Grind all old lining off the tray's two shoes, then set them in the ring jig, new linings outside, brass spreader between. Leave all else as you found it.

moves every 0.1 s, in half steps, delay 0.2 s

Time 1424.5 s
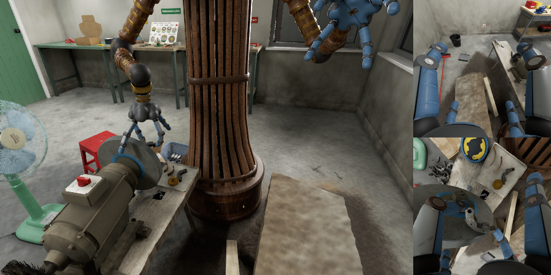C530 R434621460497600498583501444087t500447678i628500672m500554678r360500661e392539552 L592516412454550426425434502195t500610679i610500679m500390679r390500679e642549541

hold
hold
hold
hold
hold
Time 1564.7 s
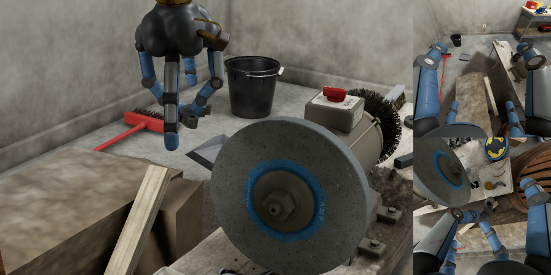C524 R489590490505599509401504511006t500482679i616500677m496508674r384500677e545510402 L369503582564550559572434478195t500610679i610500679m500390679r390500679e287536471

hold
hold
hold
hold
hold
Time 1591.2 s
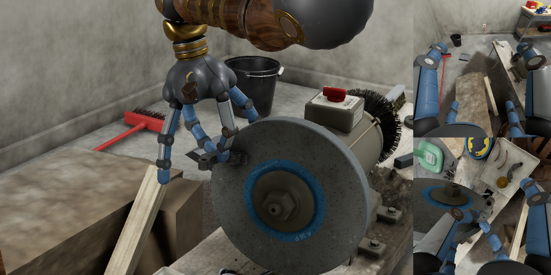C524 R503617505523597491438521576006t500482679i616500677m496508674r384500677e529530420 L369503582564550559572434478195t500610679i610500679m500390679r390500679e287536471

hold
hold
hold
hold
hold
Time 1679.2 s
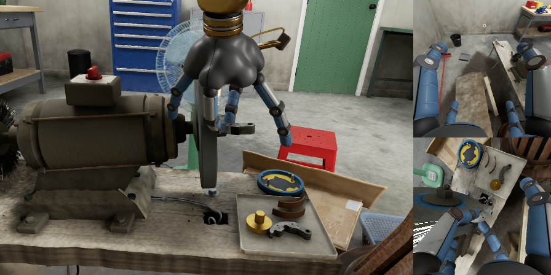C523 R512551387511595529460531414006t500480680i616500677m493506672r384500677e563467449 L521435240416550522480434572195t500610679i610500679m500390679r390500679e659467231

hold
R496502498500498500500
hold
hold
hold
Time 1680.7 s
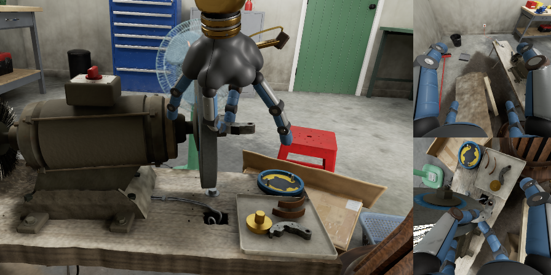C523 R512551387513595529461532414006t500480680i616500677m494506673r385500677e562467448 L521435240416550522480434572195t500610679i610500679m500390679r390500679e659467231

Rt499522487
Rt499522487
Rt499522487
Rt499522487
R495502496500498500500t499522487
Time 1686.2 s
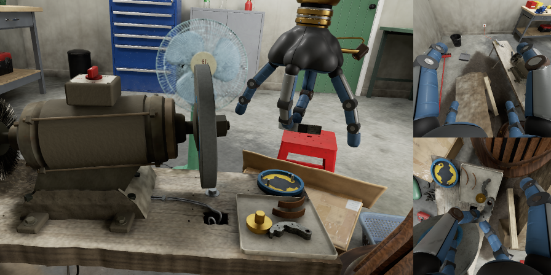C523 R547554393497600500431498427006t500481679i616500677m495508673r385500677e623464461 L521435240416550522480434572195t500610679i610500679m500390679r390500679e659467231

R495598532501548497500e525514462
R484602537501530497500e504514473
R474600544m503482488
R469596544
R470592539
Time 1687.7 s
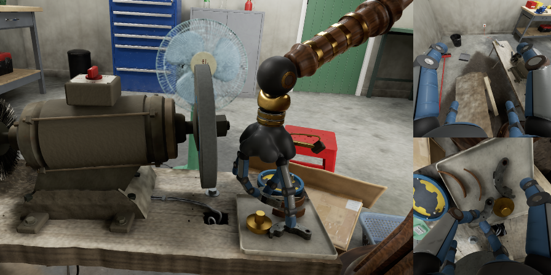C523 R539603409500600500409500459006t500481679i616500677m495508673r385500677e618475442 L521435240416550522480434572195t500610679i610500679m500390679r390500679e659467231

R496524498
R498516497
hold
hold
hold
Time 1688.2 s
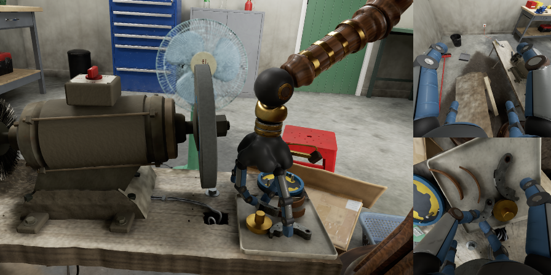C523 R538607408500600500409500459006t500481679i616500677m495508673r385500677e616477439 L521435240416550522480434572195t500610679i610500679m500390679r390500679e659467231

hold
hold
R500500500
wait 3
R499502498t501517490i499500501m501487492
R499506498t501515492m501491495
R500508500t501513493m501494497
R500510500t501511494m501495498
R500512500t501509494m501496498
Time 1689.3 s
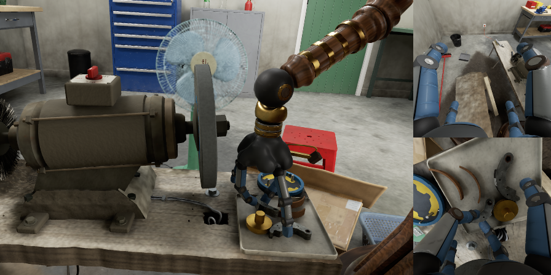C523 R538608409500600500409500459007t500482679i615500677m494508674r385500677e616477439 L521435240416550522480434572195t500610679i610500679m500390679r390500679e659467231

R500512500t501508495m501497498
R500512500t501507496
Rt501506497m502497498e496498508
R499500498500500500500t501505497m502496498
Rt501505498
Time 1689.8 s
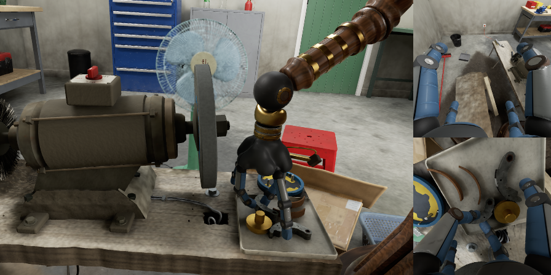C523 R538609409501600501409501459008t500483678i615500678m494510675r385500677e615477438 L521435240416550522480434572195t500610679i610500679m500390679r390500679e659467231

Rt501505497
hold
hold
hold
R499504498498500501500t501505498m501496498
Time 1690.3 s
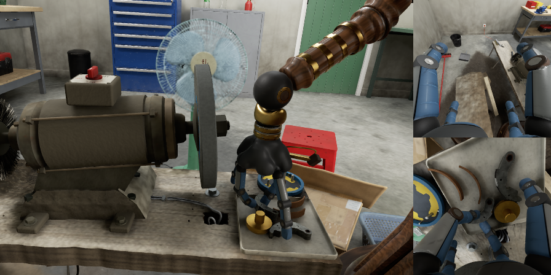C523 R538608409501600501409501459008t500482679i615500678m494510675r385500677e615477438 L521435240416550522480434572195t500610679i610500679m500390679r390500679e659467231

Rt500502499m500498499
Rt500499500m500501500
hold
Rt500498500m500502500
Rt500497500m500503500
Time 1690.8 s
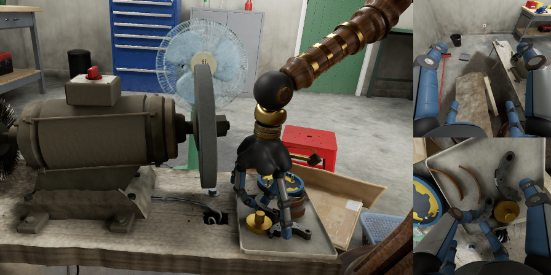C523 R538608409500600501409501459009t500481679i615500678m494510675r385500677e615477438 L521435240416550522480434572195t500610679i610500679m500390679r390500679e659467231

Rt500494500i502500499m501506501r498500499
Rt500492500i516500491m503510502r485500492
R502504499498500501500t500491500i520500488m504511503r483500491
Rt500493501i520500488m504509503r483500490
R500502500t500495501i514500490r485500489
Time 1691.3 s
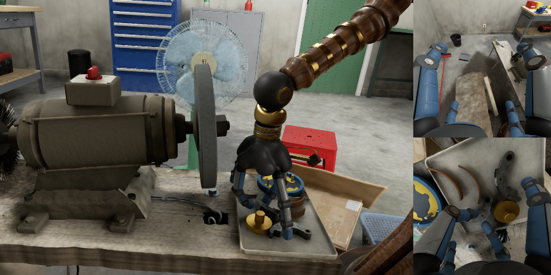C523 R538609409500600501409500459025t500475678i626500671m497519676r374500672e615477439 L521435240416550522480434572195t500610679i610500679m500390679r390500679e659467231

Ri510500493m502503501r487500490
Rt500498501i509500493m501502501r490500492
Rt500500501
Rr497500497
Rt500501500
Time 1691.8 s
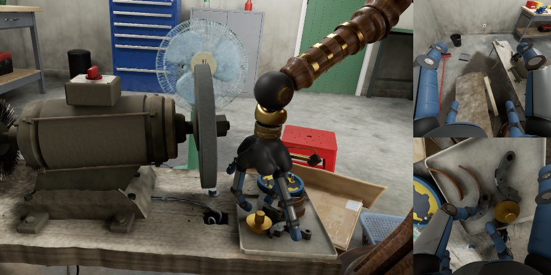C523 R538609409500600501409500459035t500471679i644500659m500525678r356500659e615477439 L521435240416550522480434572195t500610679i610500679m500390679r390500679e659467231

Rt500501500i501500499r498500499
Rt500502500r499500500
hold
Rt500502500r501500501
hold
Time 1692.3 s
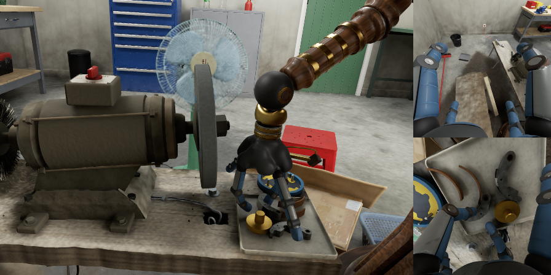C523 R538609409500600501409500459033t500472680i646500658m500525679r354500657e615477439 L521435240416550522480434572195t500610679i610500679m500390679r390500679e659467231

Rt500502499m500499500
Rm500495500
hold
Rm500495500
Rm500495500
Rm500495500
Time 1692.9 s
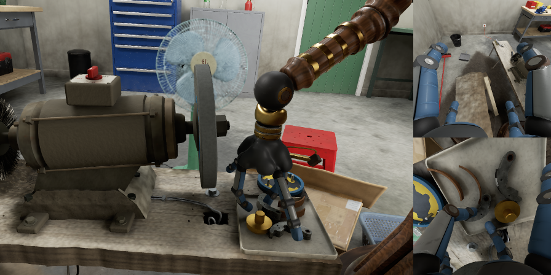C523 R538609409500600501409500459029t500473679i646500657m500522679r354500658e615477439 L521435240416550522480434572195t500610679i610500679m500390679r390500679e659467231

Rm500495500
Rm500495500
Rm500495500
Rm500494500
Rm500494499
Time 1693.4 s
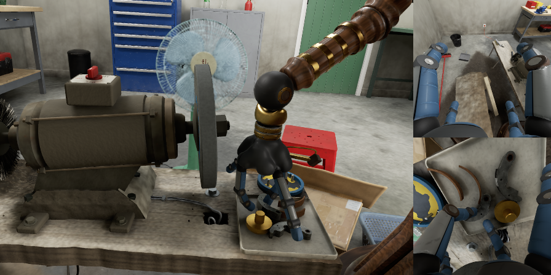C523 R538609409500600501409500459023t500473679i646500657m500515679r354500658e615477439 L521435240416550522480434572195t500610679i610500679m500390679r390500679e659467231

Rm500494499
Rt500503499m500498499
Rt500506498i497500503m500495497r502500501
Rt500509496i493500506m500491494r505500505
Rt500510495i492500506m500489493r508500506
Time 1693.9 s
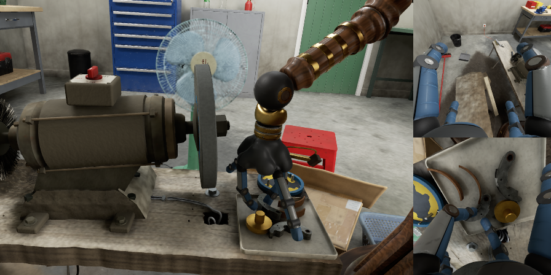C523 R538609409500600501409500459015t500473679i646500657m500508678r354500658e615477439 L521435240416550522480434572195t500610679i610500679m500390679r390500679e659467231

Ri492500506r508500506
Ri492500506r508500506
Ri492500505r508500506
Ri492500505r508500505
Ri492500505r508500505
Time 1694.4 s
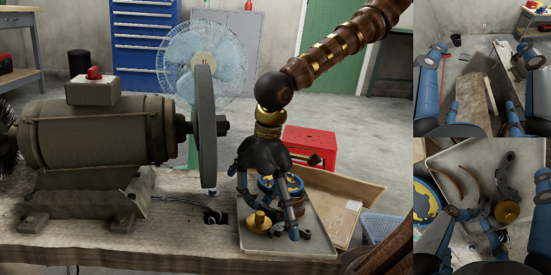C523 R538609409500600501409500459009t500476678i635500666m500505676r365500666e615477439 L521435240416550522480434572195t500610679i610500679m500390679r390500679e659467231

Ri492500505r508500505
Ri492500505r508500505
Ri491500504r509500505
Ri493500504
Ri494500503r505500502
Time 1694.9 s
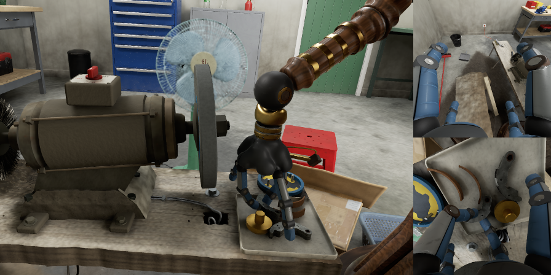C523 R538609409500600501409500459009t500476678i623500674m500505676r376500673e615477439 L521435240416550522480434572195t500610679i610500679m500390679r390500679e659467231

Rr504500502
hold
R499494498
R499482498
R499476498
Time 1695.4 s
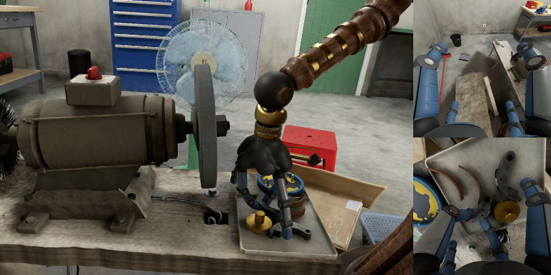C523 R538609409500600501409500459009t500476678i616500677m500505676r384500677e616477439 L521435240416550522480434572195t500610679i610500679m500390679r390500679e659467231

R500476500
R500484500
hold
R501500497
hold
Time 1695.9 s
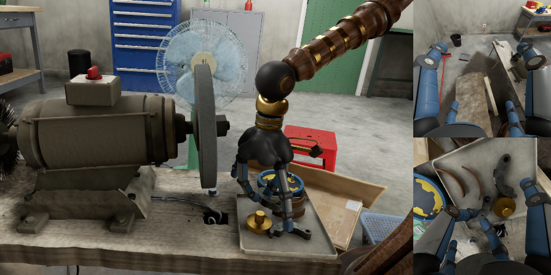C523 R538603409500600500409500459009t500476678i616500677m500505676r384500677e618476441 L521435240416550522480434572195t500610679i610500679m500390679r390500679e659467231

Rm500492495
Rt500505498i498500501
Ri493500503
hold
Rt500505497i493500503
Ri493500502
Rt500503498i493500502
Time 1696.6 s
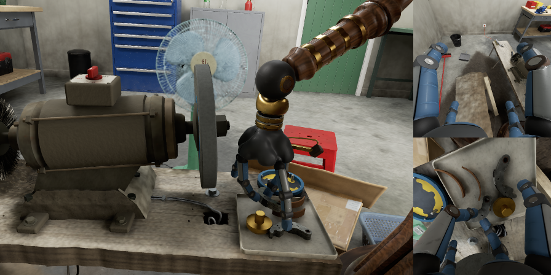C523 R538603409500600500409500459010t500475679i610500680m500505676r384500677e618476441 L521435240416550522480434572195t500610679i610500679m500390679r390500679e659467231

Ri493500502m500494496
Ri493500502
hold
hold
Rt500502499i502500499
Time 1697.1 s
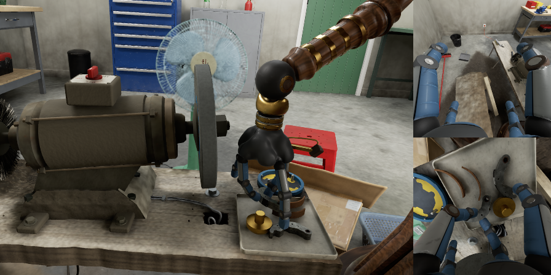C523 R538603409500600500409500459010t500474679i599500683m500504675r384500677e618476441 L521435240416550522480434572195t500610679i610500679m500390679r390500679e659467231

Ri493500502
hold
Ri493500502
Ri493500501m500496498
Rt500502499i493500501m500497498
Ri493500501
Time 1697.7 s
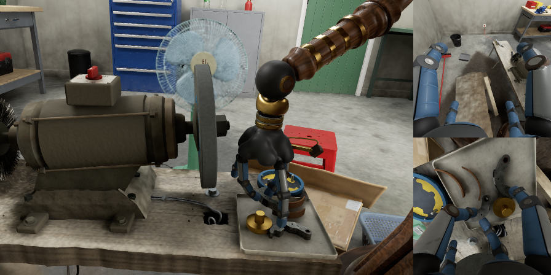C523 R538603409500600500409500459010t500474679i592500685m500503675r384500677e618476441 L521435240416550522480434572195t500610679i610500679m500390679r390500679e659467231

Ri493500501
hold
hold
Rt500501499i497500500
Ri493500501
hold
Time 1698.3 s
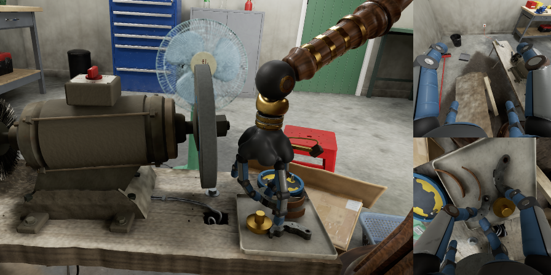C523 R538603409500600500409500459010t500473679i583500686m500503675r384500677e618476441 L521435240416550522480434572195t500610679i610500679m500390679r390500679e659467231

Ri493500501m500498499
Ri493500500
Ri493500500m500499499
Ri493500500
hold
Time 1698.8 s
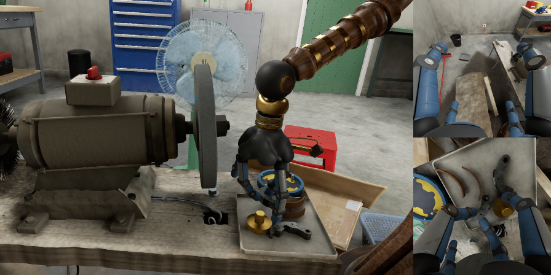C523 R538603409500600500409500459010t500473679i572500687m500503674r384500677e618476441 L521435240416550522480434572195t500610679i610500679m500390679r390500679e659467231

hold
R503480505
R507464514500504500500
R504472536500512500500
R500490555499518498500
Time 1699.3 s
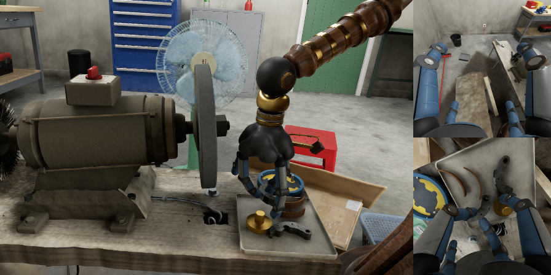C523 R539598411499600500408499461010t500473679i568500687m500503674r384500677e620474444 L521435240416550522480434572195t500610679i610500679m500390679r390500679e659467231

R499498568499522498500
R499500570502522499500
R499502568502522499500
R495502565500524500500
R485506560500526500500
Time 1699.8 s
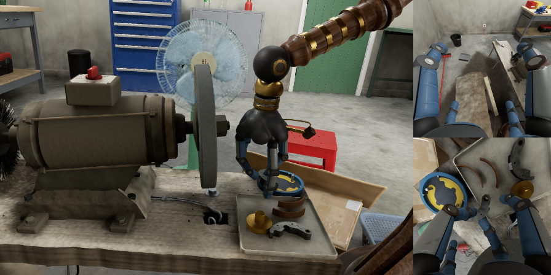C523 R539598428500600500402500479010t500473679i568500687m500503674r384500677e624473445 L521435240416550522480434572195t500610679i610500679m500390679r390500679e659467231

R475510553503530501500
R469514547503532501500
R468516545502532499500
R471518536502526499500
R479522526503520501500
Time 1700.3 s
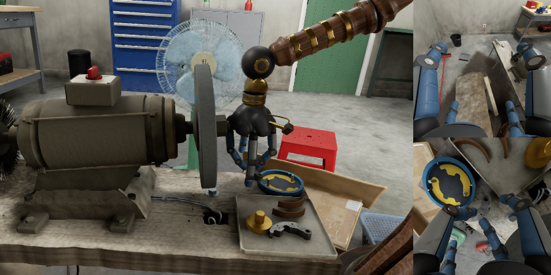C523 R532601444501600499400501509010t500473679i568500687m499503674r384500677e620476439 L521435240416550522479434572195t500610679i610500679m500390679r390500679e659467231

R487522513
R495520503501504502500
R499520498
R502520499
R501512497
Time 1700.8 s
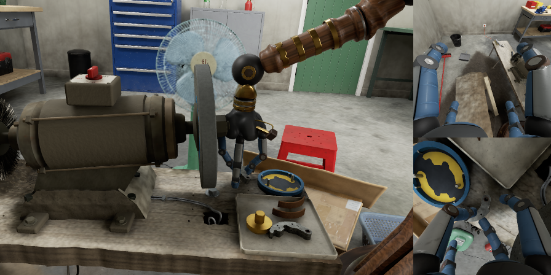C523 R529607447500600500401500517010t500473679i568500687m499503674r384500677e615479434 L521435240416550522480434572195t500610679i610500679m500390679r390500679e659467231

hold
hold
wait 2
Rt500501500i493500500m500503501
Rt500501500
Rt500500499i493500500
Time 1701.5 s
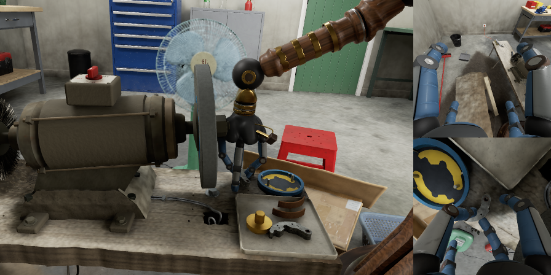C523 R529608447500600500401500517010t500473679i567500687m499503674r384500677e614479434 L521435240416550522480434572195t500610679i610500679m500390679r390500679e659467231

R501502497t500500499i493500499m500503501
Rt500500499i493500499
R499500498t500500501i493500499m500503500
Rt500501500i493500499m500503500
Rt500501500i493500499
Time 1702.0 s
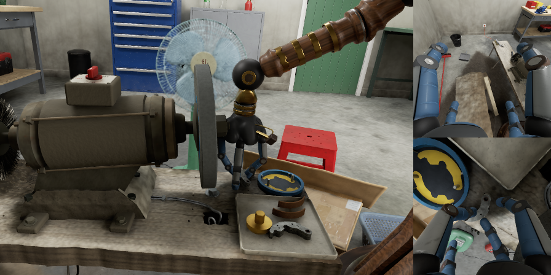C523 R529608447500600500401500517016t500472679i555500686m499507675r384500677e614479434 L521435240416550522480434572195t500610679i610500679m500390679r390500679e659467231

Ri493500499m500503500
Ri493500499m500503500
Ri493500499
Ri494500499m500503500
Ri499500499m501503501
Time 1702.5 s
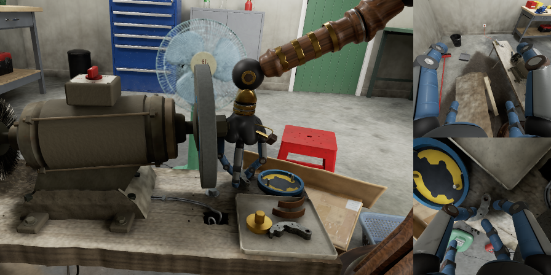C523 R529608447500600500401500517019t500472679i545500684m499511675r384500677e614479434 L521435240416550522480434572195t500610679i610500679m500390679r390500679e659467231

Ri494500498m501503500
Ri494500498m500503500
Ri494500498m500503500
Ri494500498
Ri494500498m500503501
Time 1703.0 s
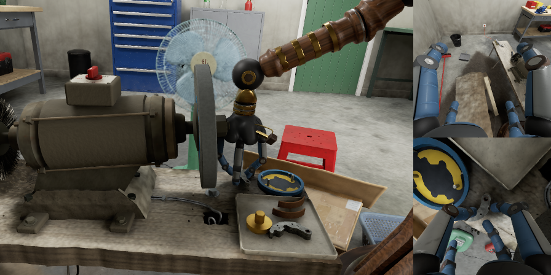C523 R529608447500600500401500517023t500472679i539500682m500515675r384500677e614479434 L521435240416550522480434572195t500610679i610500679m500390679r390500679e659467231

Ri494500498m500503501
Ri494500498m500503501
Ri494499498m500503501
Ri494499498m500503501
Ri494498498m500503501
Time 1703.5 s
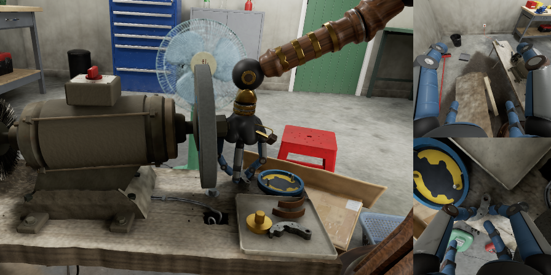C523 R529608447500600500401500517027t500472679i531501680m500519676r384500677e614479434 L521435240416550522480434572195t500610679i610500679m500390679r390500679e659467231

Rt500501500m500503501
Ri498497498m500503501
Rt500501500i500497499m500503501
hold
hold
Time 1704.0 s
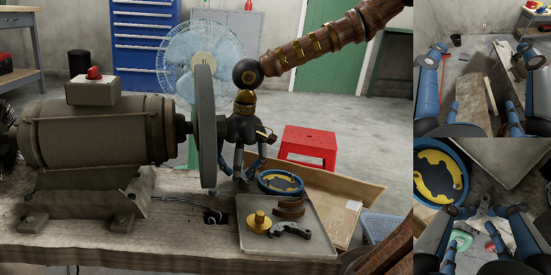C523 R529608447500600500401500517032t500470680i528500678m500523678r384500677e614479434 L521435240416550522480434572195t500610679i610500679m500390679r390500679e659467231

R502498499
hold
hold
Ri502502501m500503500
R499500498i502503501
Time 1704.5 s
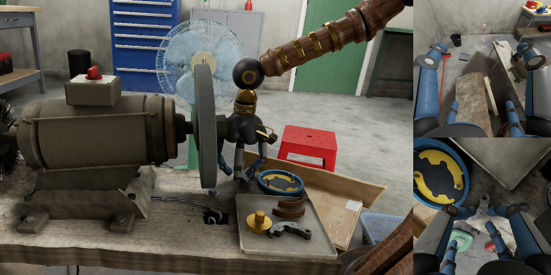C523 R530608447500600500401500517034t500470680i528499678m500524678r384500677e615479434 L521435240416550522480434572195t500610679i610500679m500390679r390500679e659467231

Rt500499500i501501501m500504501
Rt500499500i500499500m500504501
Rt500499500i499498499
Rt500501500
hold
